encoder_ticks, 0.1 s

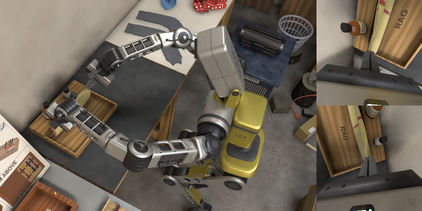R joints 121 -12 -121 48 -60 57 -31, 604 115 941, 51 23 -83, 86 -12 49, 2. L joints -58 138 59 63 110 -64 -82, 634 336 938, 48 -7 -87, -86 12 -49, 3. Torso joints 228. Base. Camera 71 848 2052, 16 -56 -82, -93 -37 6
3420,1911,672,2595,1364,2691,1695,2,1387,3615,2722,2770,3299,1315,1118,3,228,0,0,2048

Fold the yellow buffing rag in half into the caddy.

3420,1928,681,2647,1377,2694,1723,2,1397,3592,2706,2815,3298,1292,1134,5,228,0,0,2048
